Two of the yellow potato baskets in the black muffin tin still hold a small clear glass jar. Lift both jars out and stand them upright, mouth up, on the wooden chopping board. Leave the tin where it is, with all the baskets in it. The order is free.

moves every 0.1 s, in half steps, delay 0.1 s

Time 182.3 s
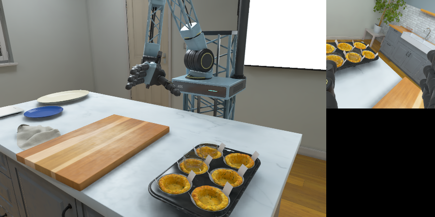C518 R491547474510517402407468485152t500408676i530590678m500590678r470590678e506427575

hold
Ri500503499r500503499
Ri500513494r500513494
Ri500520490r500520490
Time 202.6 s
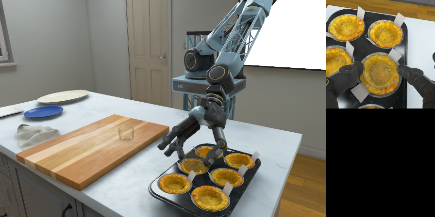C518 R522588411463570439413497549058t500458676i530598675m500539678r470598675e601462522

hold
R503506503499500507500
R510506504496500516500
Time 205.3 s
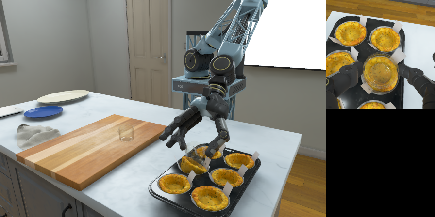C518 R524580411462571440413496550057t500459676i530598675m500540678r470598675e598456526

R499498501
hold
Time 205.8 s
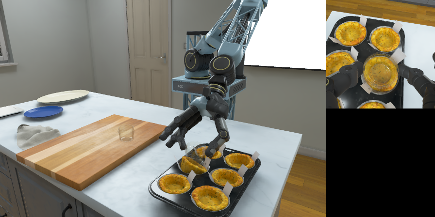C518 R524580411462571440413496550057t500459676i530598675m500540678r470598675e598456526

R509506502t500516496m500473492
R514508505t500517496i500500499m500472492r500500499
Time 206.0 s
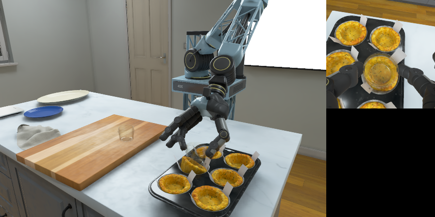C518 R524581411463571440413496550057t500459676i530598675m500539678r470598675e598456526

R517506505i500498501m500472492r500498501
Ri500497501r500496501
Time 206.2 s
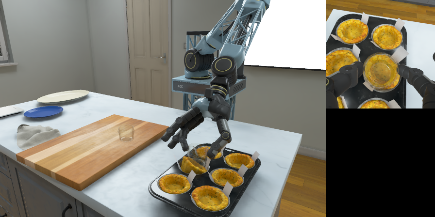C518 R526582412462571440413496550057t500459676i530598675m500539678r470598675e600457527

Ri500497501
hold
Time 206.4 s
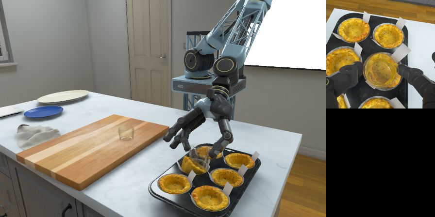C518 R526582412462570440413496550057t500459676i530596676m500539678r470596676e602457527

hold
hold
hold
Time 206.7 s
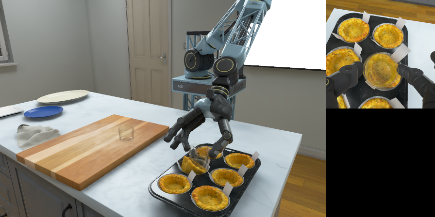C518 R526582412462571440413496550057t500459676i530595676m500539678r470594676e602457527

R503498500
R504498501
hold
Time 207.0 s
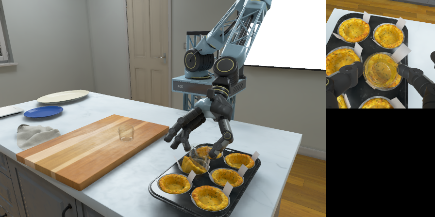C518 R527582412462571440413496550057t500459676i530595676m500539678r470594676e602457527

hold
R500500500
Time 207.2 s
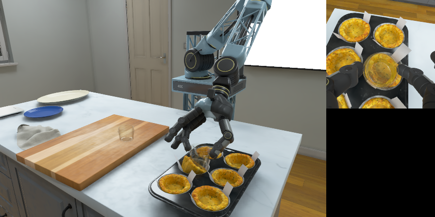C518 R527582412462571440413496550057t500459676i530595676m500539678r470594676e602457527

hold
hold
R493502502501500493500
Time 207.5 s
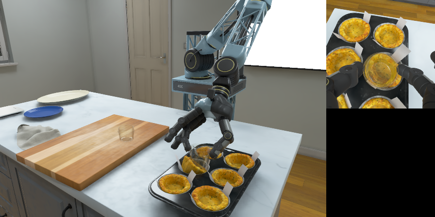C518 R527582412462571440413496550057t500459676i530595676m500539678r470594676e602457527

R487502499502500489500
R477500498504500487500
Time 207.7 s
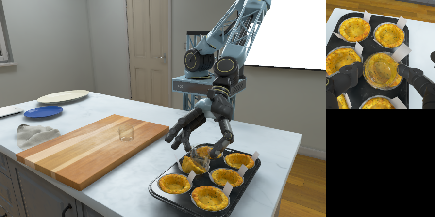C518 R527582412463571440413497550057t500459676i530595676m500539678r470594676e599456527

R483500498504498487500
R486498498502498486500
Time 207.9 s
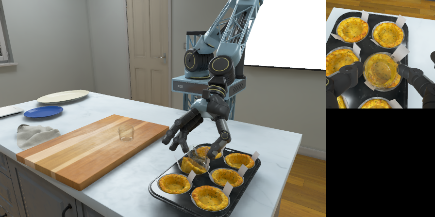C518 R525582412466573441413500550057t500459676i530595676m500539678r470594676e590452526

R486502498504500487500
R487504499504500487500
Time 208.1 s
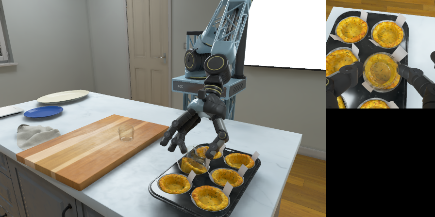C518 R524582411470576442413504550057t500459676i530595676m500539678r470594676e581449526

R490500499502498489500
R492498500502498489500
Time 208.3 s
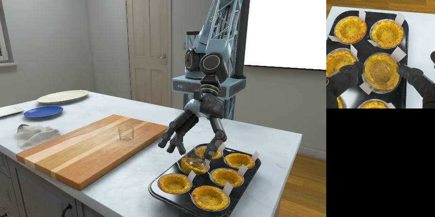C518 R522583411473577443414507550057t500459676i530595676m500539678r470594676e570446526

R492502500502500489500
R487504499502500489500
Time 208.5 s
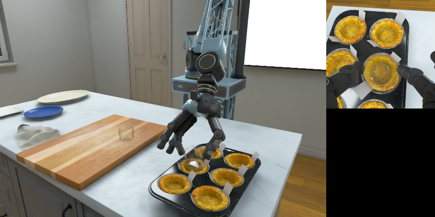C518 R522583411476578443414509550057t500459676i530595676m500539678r470594676e561444527

R491502498502498489500
R491500498502500489500e408498511
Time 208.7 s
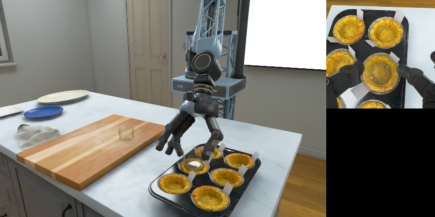C518 R521583411479580444414513550057t500459676i530595676m500539678r470594676e552443527

R489502500504500487500e413504509
R493504499504498487500e413506509
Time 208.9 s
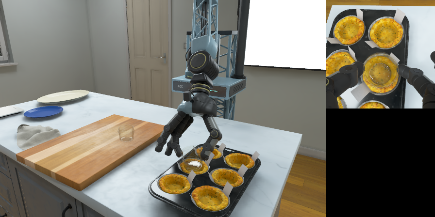C518 R520583410482581445415516550057t500459676i530595676m500539678r470594676e543443528

R491504498504498487500
R490504499502500486500
